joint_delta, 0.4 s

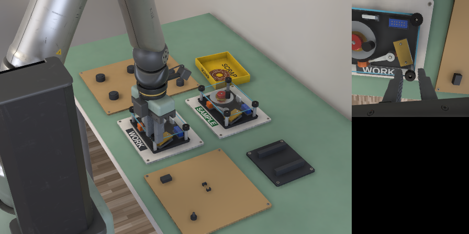R joints 89 23 18 140 -22 19 -152, 136 -308 861, 0 0 -100, -98 -18 0, 25. Torso joints 529. Base. Camera -770 95 1657, 71 -36 -60, -46 -89 -2

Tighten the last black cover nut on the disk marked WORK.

R474497471500537496586487
